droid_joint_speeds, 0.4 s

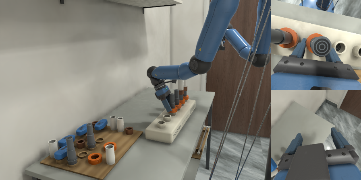R joints 24 -3 131 0 -83 0, 489 -398 370, 65 -29 -71, -40 -91 0, 94. L joints -4 14 68 12 -107 26, 416 150 107, -43 -17 -89, -36 93 0, 59. Torso joints 824. Base. Camera -314 1080 542, 71 -65 -27, -68 -73 -5

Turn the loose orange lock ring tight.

[0.00, 0.00, 0.00, 0.00, 0.00, 0.00, 0.00, -0.10, 0.07, -0.10, -0.14, -0.04, -0.35, 0.25, 0.000, 0.000, 0.000, 0.000]
